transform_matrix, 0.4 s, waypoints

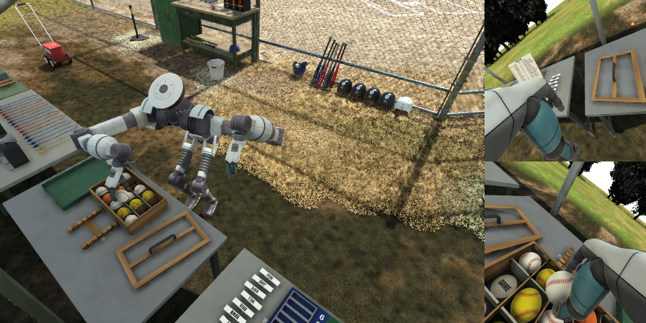R 753 -11 157, 0 0 -100, 100 -10 0, 43, tips 21 14 153, 21 100 155, 9 55 79. L 535 594 340, 0 1 -100, -99 -13 0, 50, tips 21 -10 153, 21 -106 155, 9 -54 93. Base. Camera 1503 1026 1355, -69 -27 -67, -35 94 -1
right matrix: 0.096 0.995 -0.002 0.753 0.995 -0.096 0.003 -0.011 0.003 -0.002 -1.000 0.157; gripper: 0.043; thumb: 0.021 0.014 0.153; index: 0.021 0.100 0.155; middle: 0.009 0.055 0.079
left matrix: 0.133 -0.991 -0.004 0.535 -0.991 -0.133 0.011 0.594 -0.011 0.003 -1.000 0.340; gripper: 0.050; thumb: 0.021 -0.010 0.153; index: 0.021 -0.106 0.155; middle: 0.009 -0.054 0.093
base: 0.000 0.000 0.000

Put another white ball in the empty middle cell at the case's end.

right matrix: 0.095 0.995 0.002 0.752 0.995 -0.095 0.005 0.097 0.005 0.001 -1.000 0.145; gripper: 0.028; thumb: 0.022 0.027 0.152; index: 0.023 0.088 0.154
left matrix: 0.133 -0.991 -0.003 0.535 -0.991 -0.133 0.009 0.594 -0.010 0.002 -1.000 0.340; thumb: 0.022 -0.010 0.153; index: 0.021 -0.105 0.154
